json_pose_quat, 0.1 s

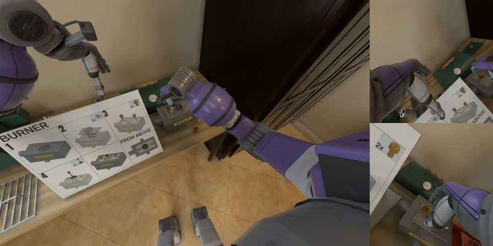R 518 -47 139, 0 0 -100, 97 26 0, 50, tips 14 17 124, 24 82 125, 6 82 125, -10 41 63. L 493 141 333, 0 0 -100, -100 0 0, 96, tips 15 12 123, 21 -106 124, 4 -106 125, -13 -107 122. Base. Head -14 56. Camera 117 -17 580, 54 -14 -83, -25 -97 0
{"right": {"position": [0.518, -0.047, 0.139], "rotation": [0.000, 0.608, 0.794, 0.003], "gripper": 0.050, "thumb": [0.014, 0.017, 0.124], "index": [0.024, 0.082, 0.125], "middle": [0.006, 0.082, 0.125], "ring": [-0.010, 0.041, 0.063]}, "left": {"position": [0.493, 0.141, 0.333], "rotation": [0.001, 0.707, -0.707, 0.000], "gripper": 0.096, "thumb": [0.015, 0.012, 0.123], "index": [0.021, -0.106, 0.124], "middle": [0.004, -0.106, 0.125], "ring": [-0.013, -0.107, 0.122]}, "base": [0.000, 0.000, 0.000], "head": [-0.252, 0.974]}

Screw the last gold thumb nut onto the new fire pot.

{"right": {"position": [0.491, -0.081, 0.144], "rotation": [-0.002, 0.610, 0.793, 0.001], "gripper": 0.048, "thumb": [0.014, 0.016, 0.124], "index": [0.024, 0.079, 0.125], "middle": [0.006, 0.078, 0.125], "ring": [-0.010, 0.041, 0.065]}}
